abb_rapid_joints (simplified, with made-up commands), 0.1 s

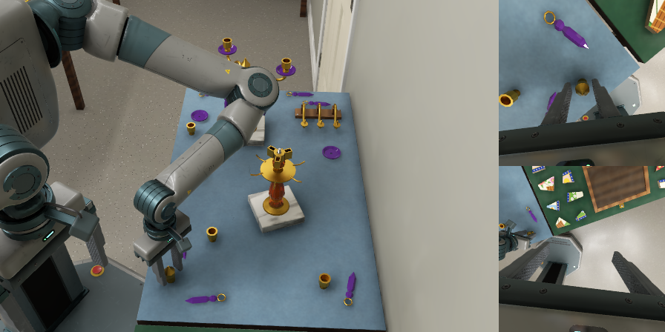R joints 110 47 -88 122 -70 96 -103, 478 -212 1179, 0 0 -100, 0 -100 0, 128. L joints 65 27 -105 123 57 -81 92, 393 80 780, 0 0 -100, -16 -99 0, 42. Torso joints 767. Base. Camera 893 -414 1821, -35 61 -71, 87 50 0
T_ROB_R: MoveAbsJ [109.8,46.8,-88.0,122.3,-69.7,96.5,-103.0], v10, fine, tool0;
T_ROB_R: g_MoveTo 128.0;
T_ROB_L: MoveAbsJ [65.3,27.4,-105.1,122.7,56.9,-81.2,91.6], v10, fine, tool0;
T_ROB_L: g_MoveTo 42.4;
Set_torso [766.7];
Set_base [0.0,0.0,0.0];

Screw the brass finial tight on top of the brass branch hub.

T_ROB_L: MoveAbsJ [65.1,27.4,-105.2,122.5,56.5,-81.0,91.5], v30, fine, tool0;
